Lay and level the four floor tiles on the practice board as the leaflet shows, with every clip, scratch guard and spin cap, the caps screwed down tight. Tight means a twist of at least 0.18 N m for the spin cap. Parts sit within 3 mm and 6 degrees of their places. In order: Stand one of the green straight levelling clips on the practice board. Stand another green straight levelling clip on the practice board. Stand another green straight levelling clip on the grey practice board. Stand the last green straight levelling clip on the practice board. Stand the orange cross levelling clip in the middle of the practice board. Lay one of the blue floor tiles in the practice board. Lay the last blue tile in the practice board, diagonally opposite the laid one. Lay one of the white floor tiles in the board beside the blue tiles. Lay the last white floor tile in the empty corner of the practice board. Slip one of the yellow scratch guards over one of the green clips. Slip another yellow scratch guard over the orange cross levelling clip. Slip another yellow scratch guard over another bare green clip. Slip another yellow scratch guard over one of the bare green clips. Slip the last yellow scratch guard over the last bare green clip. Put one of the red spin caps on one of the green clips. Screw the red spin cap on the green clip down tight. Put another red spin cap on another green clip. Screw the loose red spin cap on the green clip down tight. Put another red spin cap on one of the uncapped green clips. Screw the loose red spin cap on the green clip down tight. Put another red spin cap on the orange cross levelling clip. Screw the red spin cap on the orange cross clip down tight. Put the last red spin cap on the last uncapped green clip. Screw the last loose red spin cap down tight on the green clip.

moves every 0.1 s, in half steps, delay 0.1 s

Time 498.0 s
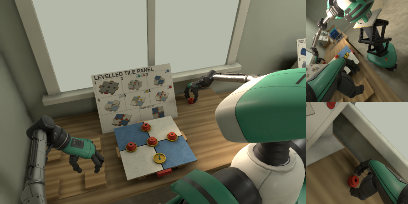C537 R556694514500600500444500583042t515518624i524575625m507575625r490540566l479539559e625619436 L443661365500600500401500486042t515482624i524425626m506425625r490460566l479461560e451614290

hold
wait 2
Rt500503500i500498500m499497500
Rt500505500i500496500m499495500
Rm500495500
Rt500504500i500496500m500495500
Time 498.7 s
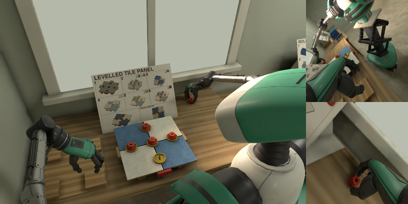C537 R556694514500600500444500583035t515522624i524572625m506571625r490540566l479539559e625619436 L443661365500600500401500486042t515482624i524425626m506425625r490460566l479461560e451614290

Rt500504500i500496500m500495500
Rm500495500
Rt500504500i500496500m500495500
Rt500504500i500496500m500497500
Rt500499500m500500499
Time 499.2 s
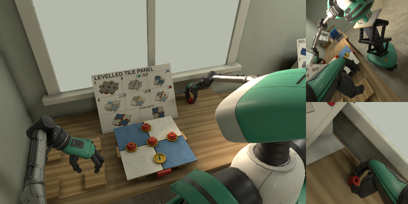C537 R556694514500600500444500583026t515525625i524566625m506566626r490540566l479539559e625619436 L443661365500600500401500486042t515482624i524425626m506425625r490460566l479461560e451614290

Ri500496500m500500499
hold
Ri500496500
Rt500503500i500501500
Rt500508499i500499500m500498500r500500498l500500499
Rr500500497l500500497
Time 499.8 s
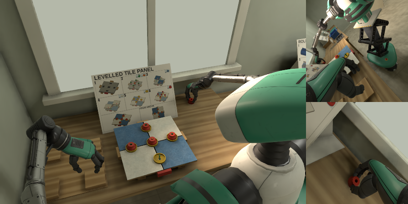C537 R556694514500600500444500583026t515524625i524563625m506566625r490540566l479539559e625619436 L443661365500600500401500486042t515482624i524425626m506425625r490460566l479461560e451614290

Rt500506499i499497499m500497499
Ri499496499r500500497l501500497
Rt501507498m500496498r500500497
R500496498l501501498
R502480490t501509498i499495499m500495499r500500497l500501498
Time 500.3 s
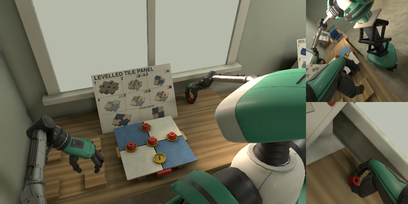C537 R556694514500600500444500583023t515526624i524563625m506566625r490540562l479539555e625619436 L443661365500600500401500486042t515482624i524425626m506425625r490460566l479461560e451614290

R505460483l500501498
R509436467500496500500r500501497l500500498
R509422453498490500500t500510498m500495498l500501498
R498428449498478500500t500511498i499494498m500494498r500501498e544470486
R487446453498466500500t500512498r500501498l500501499e529482489
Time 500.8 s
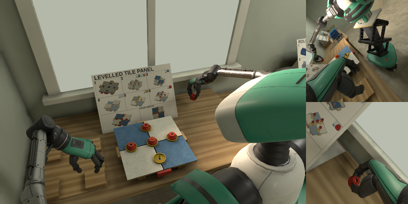C537 R557679505500600500438500578023t515526624i523562625m506565625r490541558l478541552e636612433 L443661365500600500401500486042t515482624i524425626m506425625r490460566l479461560e451614290

R480460455498460500500l500501499e520492492
R480462459500460500500t501512497r500501499e515498495
R480462459500460500500e509494496
R482464458498462500500
R480460457498462502500r499501499
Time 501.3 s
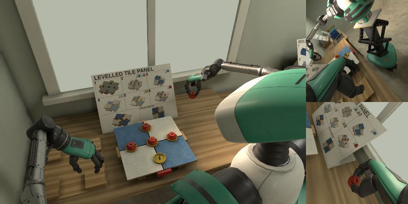C537 R552668494500600501415500552022t515526624i523562625m506565625r490542556l478542551e640610431 L443661365500600500401500486042t515482624i524425626m506425625r490460566l479461560e451614290

R482466458498460500500
R480466459500460500500
R480470459500462500500
R482476458498462500500
R482480458498460500500
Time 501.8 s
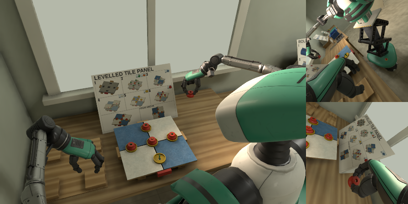C537 R547660483500600501402500519022t515526624i523562625m506565625r490543556l478542551e639610431 L443661365500600500401500486042t515482624i524425626m506425625r490460566l479461560e451614290

R480486459498460500500
R480490459500462502500
R482496460500462502500e485496505
R482498460498462500500e478494506
R480498459498462500500e476502507
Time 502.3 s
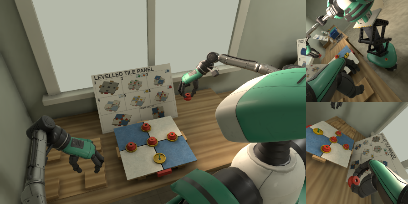C537 R542658472500600500401500483022t515526624i523562625m506565625r490543556l478542551e635610433 L443661365500600500401500486042t515482624i524425626m506425625r490460566l479461560e451614290

R480498457500462500500
R482500458500462500500
R482498460500462500500
R482500460498462500500
R480500457498460500500
